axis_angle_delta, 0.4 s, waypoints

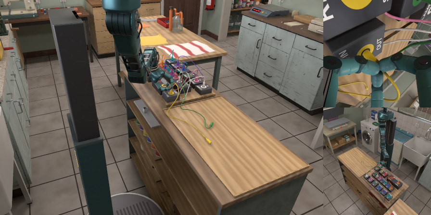R 426 285 967, 59 -46 -67, 52 -42 75, 1, tips 0 -5 133, 9 5 137, -9 5 137. Base. Camera -186 -933 1717, 35 76 -54, 91 -40 1

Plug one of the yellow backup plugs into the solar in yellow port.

position: 0.1 0.0 -1.0; rotation: -0.12 0.93 0.35 0.4; gripper: 0.0; thumb: 0.0 0.8 -0.6; index: -1.8 -1.0 -1.6; middle: 1.9 -1.1 -1.7
base: 0.0 0.0 0.0
